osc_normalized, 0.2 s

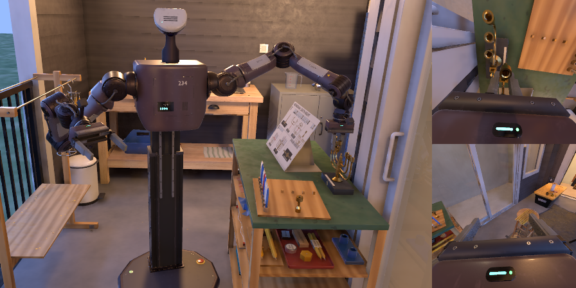R 492 -265 325, 77 54 -34, 58 -81 3, 110. L 261 698 193, 0 0 -100, -26 -97 0, 19. Base. Camera 1600 -259 725, -90 27 -33, 28 96 4

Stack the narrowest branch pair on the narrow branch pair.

[0.000, 0.000, 0.000, 0.000, 0.000, 0.000, -1.00, -0.026, 0.160, 0.015, -0.008, 0.000, 0.010, 1.00, 0.000, 0.000, 0.000]
